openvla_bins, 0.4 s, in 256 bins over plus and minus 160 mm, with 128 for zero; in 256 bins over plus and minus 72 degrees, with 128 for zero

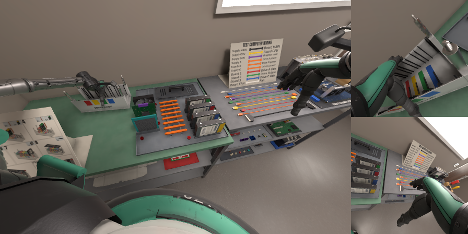R 337 -59 349, 0 64 77, 28 -74 62, 96, tips 15 -12 123, 21 106 124, 4 106 125, -13 107 122, -28 104 102. L -444 -130 736, -21 59 78, 21 80 -56, 96, tips 15 37 106, 21 -131 106, 4 -131 108, -13 -132 104, -31 -125 83. Base. Head 17 49. Camera 563, -1 -64 -77

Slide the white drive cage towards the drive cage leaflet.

128 128 128 128 128 128 255 128 128 128 128 128 128 128 128 128 128 128 128 128 128 128 127 127 137 128 128 128 255 128 128 128 127 129 128 128 128 128 128 129 128 128 128 128 128 128 128 128 128
